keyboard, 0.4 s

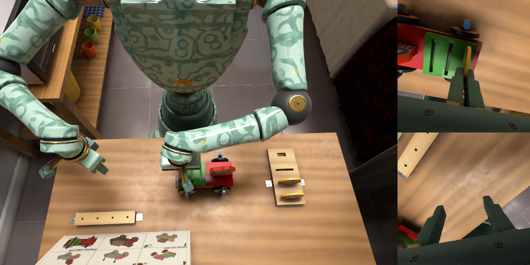R -305 716 218, 1 100 0, -85 1 52, 60. L -41 758 216, 0 100 1, -100 0 -4, 4. Base. Camera 885, 1 91 42, 100 -1 0

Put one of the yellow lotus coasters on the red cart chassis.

L> z15
